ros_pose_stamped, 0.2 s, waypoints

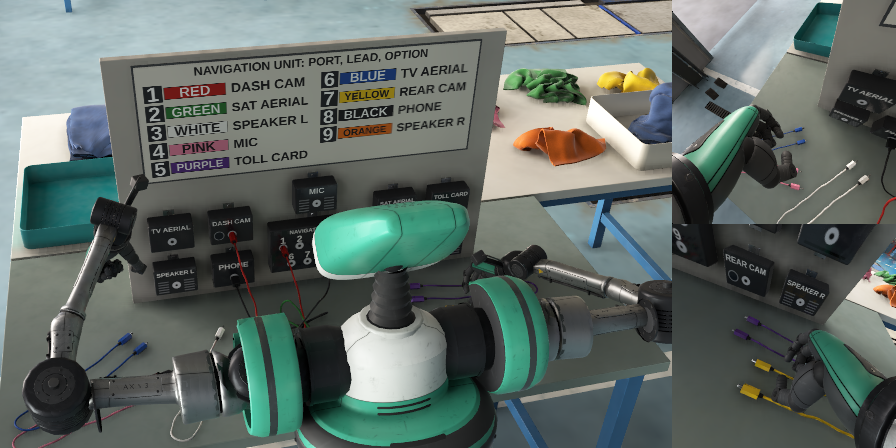R 468 -340 36, 3 32 -95, 100 -9 0, 12, tips 17 28 106, 18 66 107, 6 43 75, -10 40 66, -21 39 60. L 459 397 248, 11 -41 -91, -62 -74 26, 12, tips 17 -28 107, 17 -66 108, 6 -44 75, -10 -40 66, -22 -39 59. Base. Camera -889 368 1272, 79 -23 -57, -25 -97 3
right_pose: {position: {x: 0.4676, y: -0.3403, z: 0.0364}, orientation: {x: -0.727, y: -0.666, z: -0.122, w: 0.110}}
right_gripper: {position: 0.0116}
right_thumb: {thumb_x: 0.0171, thumb_y: 0.0282, thumb_z: 0.1062}
right_index: {index_x: 0.0175, index_y: 0.0661, index_z: 0.1075}
right_middle: {middle_x: 0.0064, middle_y: 0.0435, middle_z: 0.0745}
right_ring: {ring_x: -0.0096, ring_y: 0.0400, ring_z: 0.0657}
right_little: {little_x: -0.0214, little_y: 0.0390, little_z: 0.0601}
left_pose: {position: {x: 0.4590, y: 0.3967, z: 0.2476}, orientation: {x: 0.926, y: -0.309, z: 0.118, w: 0.181}}
left_gripper: {position: 0.0119}
left_thumb: {thumb_x: 0.0175, thumb_y: -0.0279, thumb_z: 0.1066}
left_index: {index_x: 0.0174, index_y: -0.0660, index_z: 0.1075}
left_middle: {middle_x: 0.0063, middle_y: -0.0436, middle_z: 0.0747}
left_ring: {ring_x: -0.0101, ring_y: -0.0405, ring_z: 0.0662}
left_little: {little_x: -0.0216, little_y: -0.0389, little_z: 0.0594}
base: {forward: 0.0000, left: 0.0000, turn_left: 0.000}

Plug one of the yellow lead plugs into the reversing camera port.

right_pose: {position: {x: 0.4705, y: -0.3360, z: 0.0106}, orientation: {x: -0.727, y: -0.666, z: -0.122, w: 0.110}}
right_gripper: {position: 0.0113}
right_thumb: {thumb_x: 0.0169, thumb_y: 0.0276, thumb_z: 0.1063}
right_index: {index_x: 0.0170, index_y: 0.0660, index_z: 0.1079}
right_middle: {middle_x: 0.0068, middle_y: 0.0435, middle_z: 0.0740}
right_ring: {ring_x: -0.0097, ring_y: 0.0407, ring_z: 0.0652}
right_little: {little_x: -0.0212, little_y: 0.0390, little_z: 0.0601}
left_pose: {position: {x: 0.4591, y: 0.3965, z: 0.2475}, orientation: {x: 0.928, y: -0.304, z: 0.119, w: 0.178}}
left_gripper: {position: 0.0123}
left_thumb: {thumb_x: 0.0174, thumb_y: -0.0275, thumb_z: 0.1065}
left_index: {index_x: 0.0168, index_y: -0.0667, index_z: 0.1073}
left_middle: {middle_x: 0.0062, middle_y: -0.0433, middle_z: 0.0751}
left_ring: {ring_x: -0.0101, ring_y: -0.0405, ring_z: 0.0670}
left_little: {little_x: -0.0218, little_y: -0.0400, little_z: 0.0580}
base: {forward: -0.0002, left: 0.0001, turn_left: 0.000}
